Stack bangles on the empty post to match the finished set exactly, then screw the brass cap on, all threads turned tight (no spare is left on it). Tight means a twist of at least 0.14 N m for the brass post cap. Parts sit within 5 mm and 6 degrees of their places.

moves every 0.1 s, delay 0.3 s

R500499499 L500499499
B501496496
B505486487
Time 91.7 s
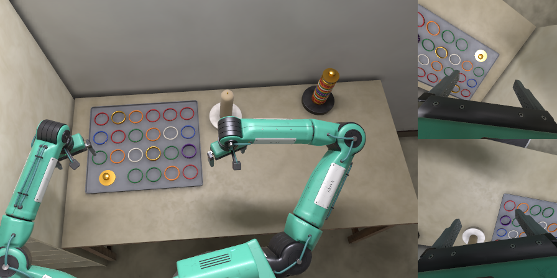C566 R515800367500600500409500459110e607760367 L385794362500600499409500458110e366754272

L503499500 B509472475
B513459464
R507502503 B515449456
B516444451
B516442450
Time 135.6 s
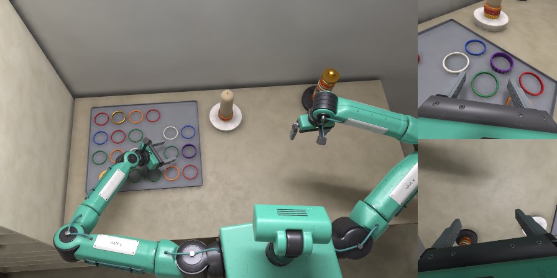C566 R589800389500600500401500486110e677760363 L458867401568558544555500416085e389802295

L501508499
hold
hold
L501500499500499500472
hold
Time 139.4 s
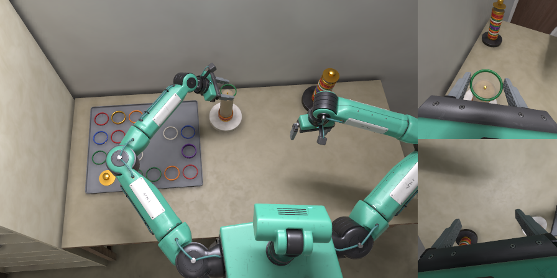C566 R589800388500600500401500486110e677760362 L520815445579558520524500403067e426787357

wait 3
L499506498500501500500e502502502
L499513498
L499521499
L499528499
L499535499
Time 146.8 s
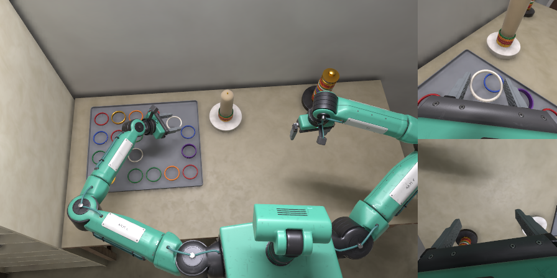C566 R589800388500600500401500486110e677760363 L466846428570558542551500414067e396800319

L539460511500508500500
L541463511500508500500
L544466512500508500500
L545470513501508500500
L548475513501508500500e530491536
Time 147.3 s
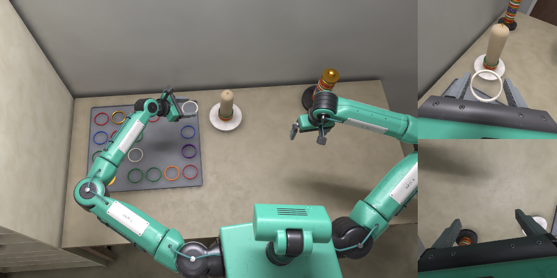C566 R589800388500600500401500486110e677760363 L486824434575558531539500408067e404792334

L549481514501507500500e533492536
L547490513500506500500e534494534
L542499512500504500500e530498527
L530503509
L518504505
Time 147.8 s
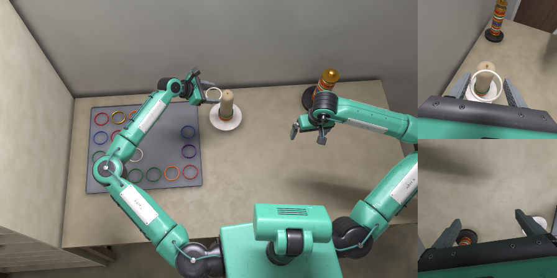C566 R589800388500600500401500486110e677760363 L511813442579558520525500403067e420787351

L507503501
L502501499
hold
hold
hold
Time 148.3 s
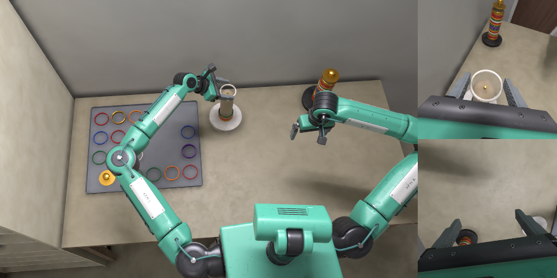C566 R589800388500600500401500486110e677760362 L520815445579558520524500403067e426787357

hold
L498499499
hold
L499499498500501500500
hold
L500499499
L500500499
L500505499
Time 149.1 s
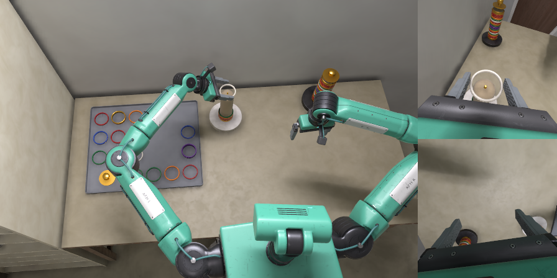C566 R589800389500600500401500486110e677760362 L520815445579558519523500403067e426787357

L500512499
L500520499
L500527499
L499534499
L499540499e501520500
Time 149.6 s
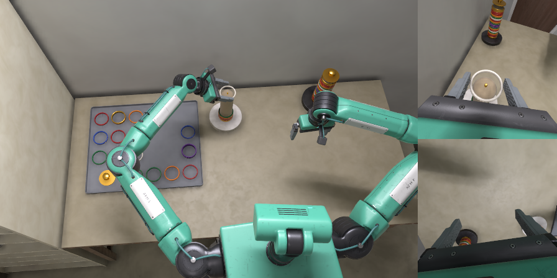C566 R589800388500600500401500486110e677760362 L520820445579558519523500403067e426790357

L500544499e503521501
L500544499e504524501
L500542499e505525501
L500538499e506522502
L500527499
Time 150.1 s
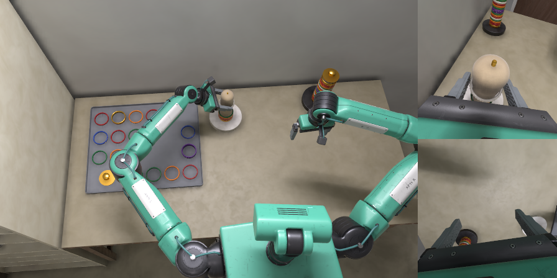C566 R589800388500600500401500486110e677760362 L520844445579558519523500403067e427801357

L499517499500499500517
L500508499
L500502499
hold
hold
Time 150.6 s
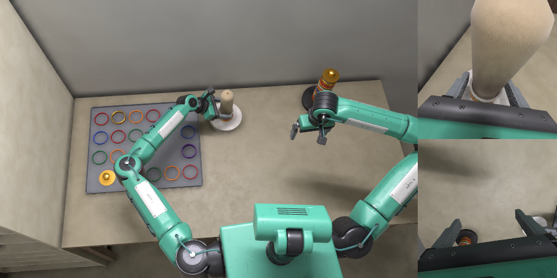C566 R589800388500600500401500486110e677760362 L520856445579558519524500403084e428809357

hold
L493497497
L485495494
L474492489
L467490482
L466487470
L472485459500499500500e465489465
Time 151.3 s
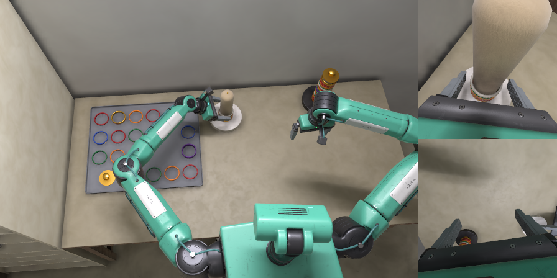C566 R589800389500600500401500486110e677760362 L516855444579558519524500403084e423808354

L480484452500498500500e466485463
L487486448500497500500e468486460
L491489447500496500500e472489460
L491492447500496500500e474490458
L489495447499495499500e477491457
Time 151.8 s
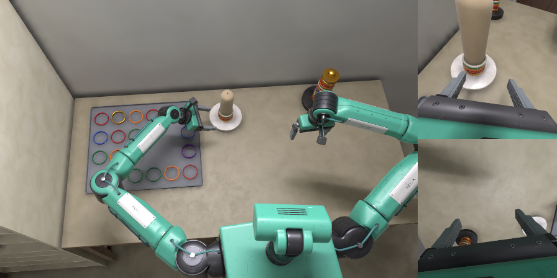C566 R589800388500600500401500486110e677760362 L501848425578558522526501404084e405802334

L486498447499494499500
L482502449500494500500
L477507452500494500500
L471515458499494500500
L468522464499494500500
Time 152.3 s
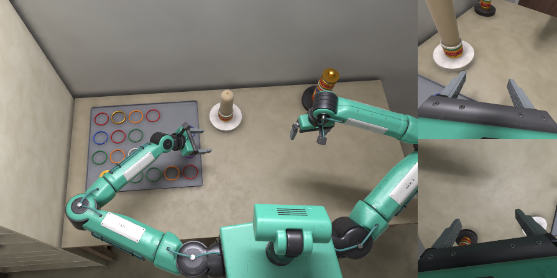C566 R589800388500600500401500486110e677760362 L495845397576558530536500407084e392797309

L471527474500496500500
L476529482500497500500
L484526489
L493518494
L498509497
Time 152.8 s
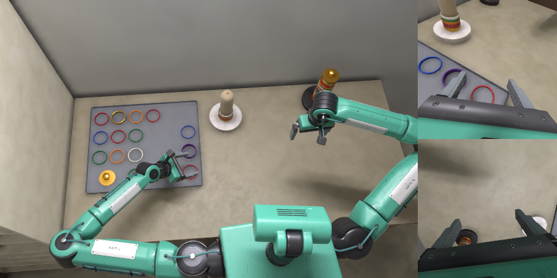C566 R589800388500600500401500486110e677761363 L479855378572558538546501411084e387799284

hold
hold
hold
hold
hold
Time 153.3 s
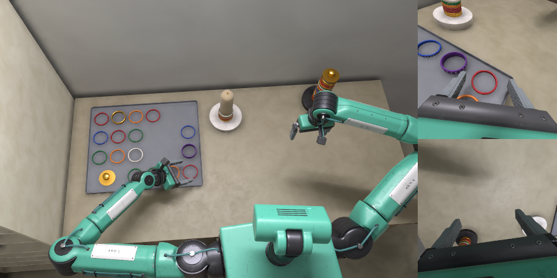C566 R589800388500600500401500486110e677760363 L476862376572558538546500411084e387800283

L501499500
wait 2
L501499499
hold
L502500500
L505504502
L509508504e502502516
L511513506e502502520
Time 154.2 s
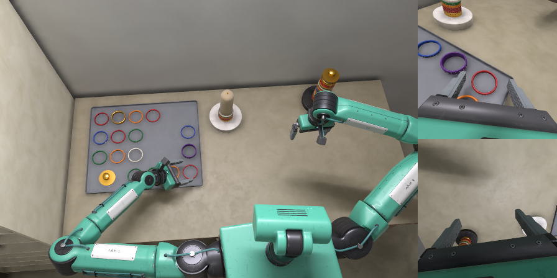C566 R589800388500600500401500486110e677760363 L476862376572558538546500411084e387800283

L511517506
L507517503
L502514500
L500508499
hold
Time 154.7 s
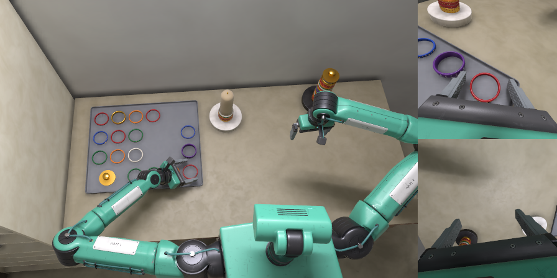C566 R589800389500600500401500486110e677760363 L481870379572558538546500411084e388802292

hold
L501500499500500500472
hold
hold
hold
hold
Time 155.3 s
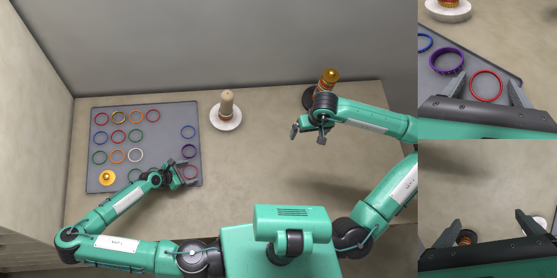C566 R589800388500600500401500486110e677760363 L481872379572558538546500411069e388803292

hold
L500492500
L501483501
L503471503
L506462506
L509455513500501500500
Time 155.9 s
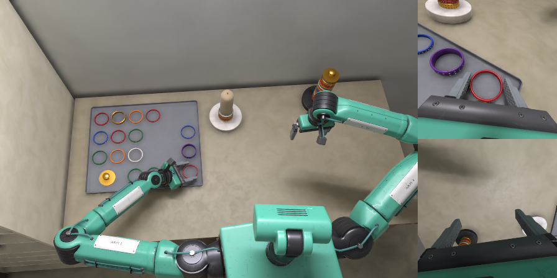C566 R589800389500600500401500486110e677760363 L481867379572558538546500411066e388802291

L512452519500503500500
L515454525500504500500
L518456528500504500500e506488534
L520459530500504500500e508487538
L520460532501504500500e512488540
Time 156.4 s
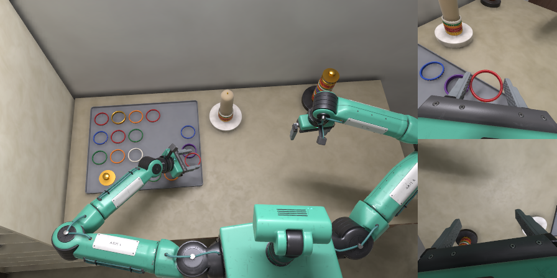C566 R589800388500600500401500486110e677760363 L486846388573558535543500410066e389797297

L521464533501504500500e514490541
L522465535501505500500e517491543
L523468537500505500500e520490544
L524471538500505500500e523491544
L525475539501505500500e528492546
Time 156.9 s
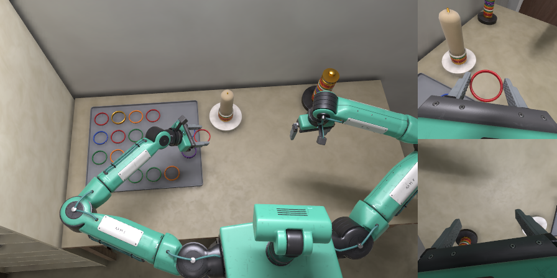C566 R589800388500600500401500486110e677760363 L498825408576558528535500406066e396791319

L525478541501504500500
L526483542501504500500
L526488543500504500500
L525495540500503500500
L521501535
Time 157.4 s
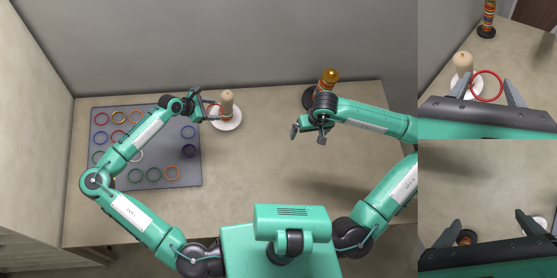C566 R589800388500600500401500486110e677760363 L511814430579558521526500403066e411787342

L515504525501500500500e524503521
L509505515e515502512
L504503507
hold
hold
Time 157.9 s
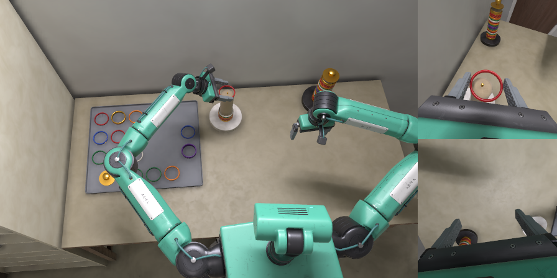C566 R589800388500600500401500486110e677760362 L520815445579558519524500403066e426788356

hold
hold
hold
L498499498
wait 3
L501506499
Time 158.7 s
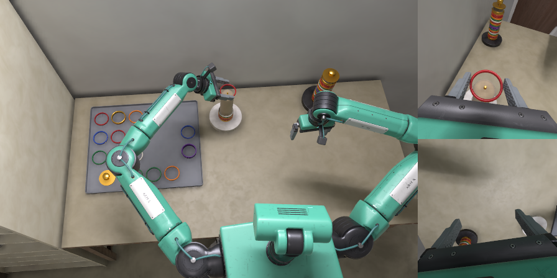C566 R589800388500600500401500486110e677760362 L520815445579558519524500403066e426788357

L501513499
L500520499
L500524499
L500532499
L500538499e502520501
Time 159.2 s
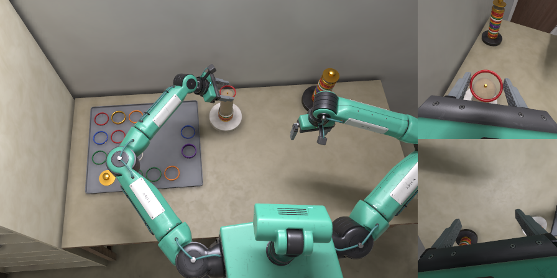C566 R589800388500600500401500486110e677760362 L520819445579558519524500403066e426791357

L499542499e504521503
L499542499e505523503
L500541499e505522502
L500537499
L500527499
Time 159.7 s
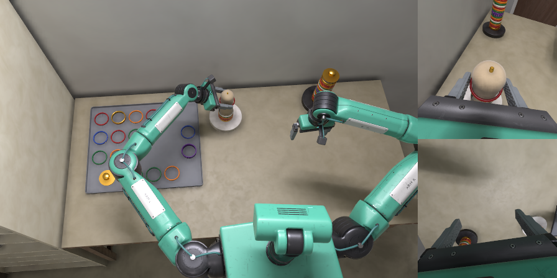C566 R589800389500600500401500486110e677760362 L520841445579558519524500403066e426801357

L499517499500500500518
L499507499
hold
hold
hold
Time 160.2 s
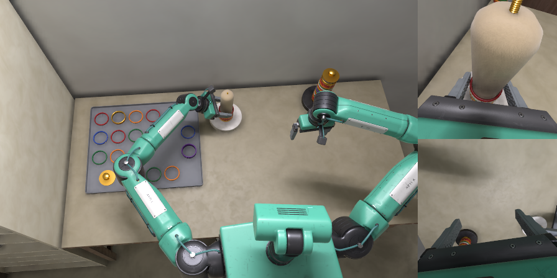C566 R589800389500600500401500486110e677760362 L520854445579558519524500403084e428808357

hold
L493497497
L485495495
L473493491
L464491487
L457489480e473494476
L455487475500499500500e469492470
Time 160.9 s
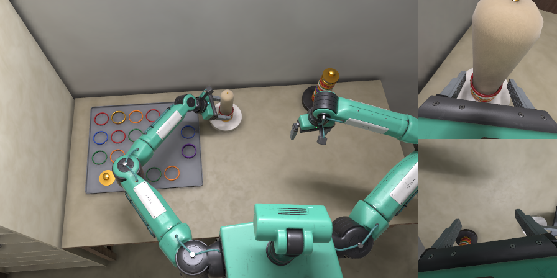C566 R589800389500600500401500486110e677760362 L516853444579558519524500403084e423808354

L457486469500498500500e467491464
L460488464500497500500e467493459
L463489461500495499500e469492457
L466492458500494499500e471494453
L469494456499494500500
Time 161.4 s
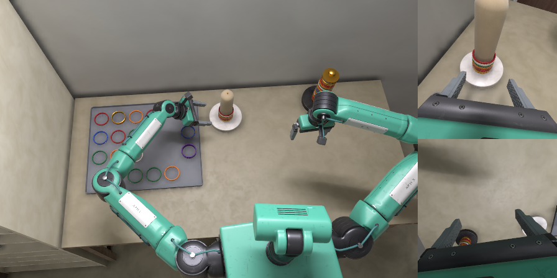C566 R589800388500600500401500486110e677760362 L493847432578558521526500403084e406804336

L471496455499493500500
L473499454500493500500
L474502453500493500500
L474506452500492500500
L476509453500492499500
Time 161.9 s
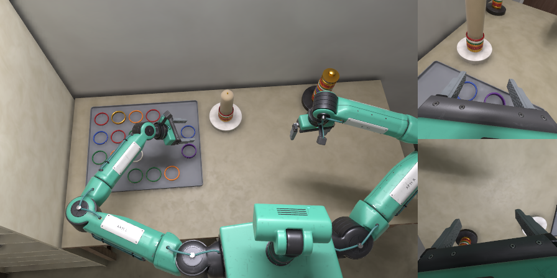C566 R589800388500600500401500486110e677760363 L474844407575558532539500408084e392800307

L477516455499493500500
L478522459499493500500
L481527465500494500500
L486529474500496500500
L491525483
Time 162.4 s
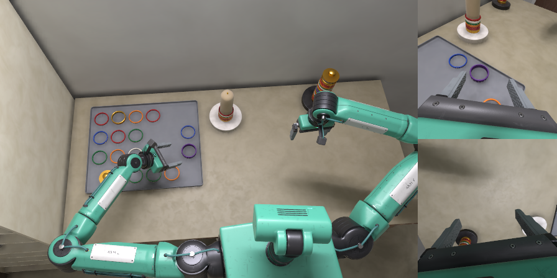C566 R589800388500600500401500486110e677760363 L461851382569558543552500415084e387797277

L495518491
L498509496
hold
hold
hold
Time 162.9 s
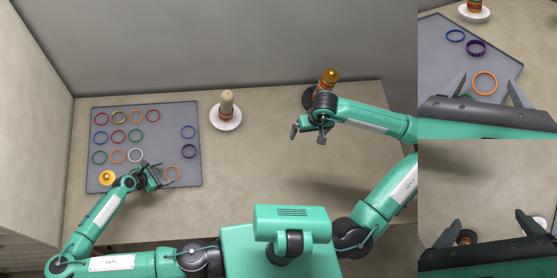C566 R589800389500600500401500486110e677760363 L456862374568558545555500417084e387796270

hold
L501499500
L502499500
hold
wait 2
L505503502
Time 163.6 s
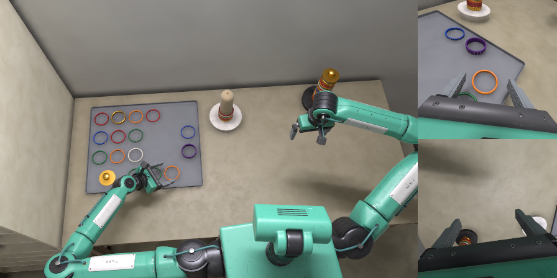C566 R589800388500600500401500486110e677760363 L457862375568558545555500417084e387796270

L510508506
L512514507
L510518506
L506517504
L503514501
L501508499
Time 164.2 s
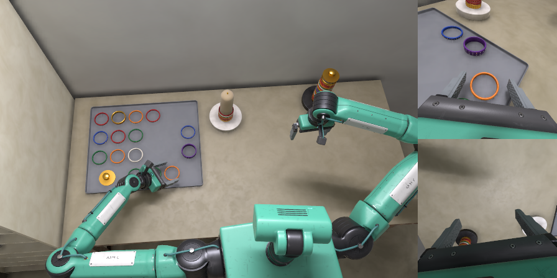C566 R589800389500600500401500486110e677760363 L461868377568558545555500416084e387799276

hold
hold
L501500500500500501472
hold
L500500499
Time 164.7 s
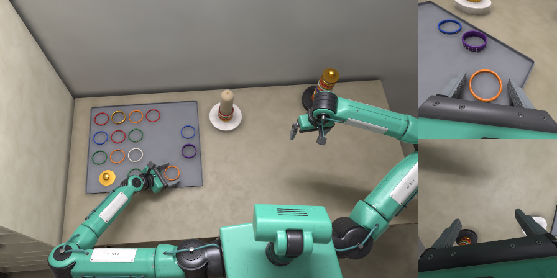C566 R589800388500600500401500486110e677760363 L461872378568558545555500417084e387801278

hold
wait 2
L500493500
L501484500
L504471503
L507462507
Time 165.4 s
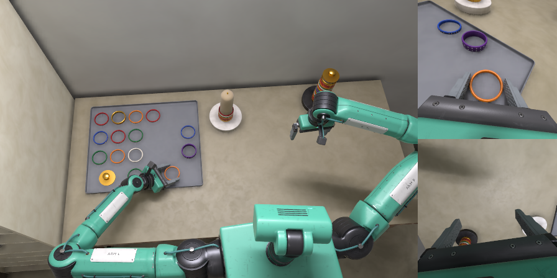C566 R589800388500600500401500486110e677760363 L461871378568558545555500417068e387800278

L513456513500501499500
L518454518500503499500e499496519
L522455523500504500500e500495528
L524457526501505500500
L526461528501506500500
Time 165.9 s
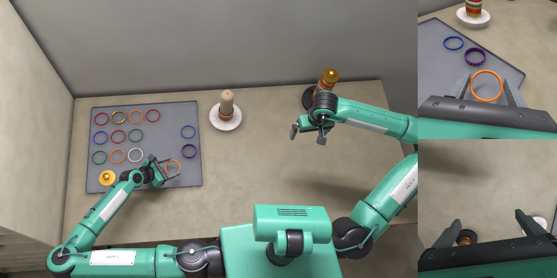C566 R589800388500600500401500486110e677760363 L465854382568558544554500416068e387798280

L527464529500506500500
L528465531500506500500
L529467532501506500500
L531470533501506500500
Re500501501 L531472533500506499500e518491550
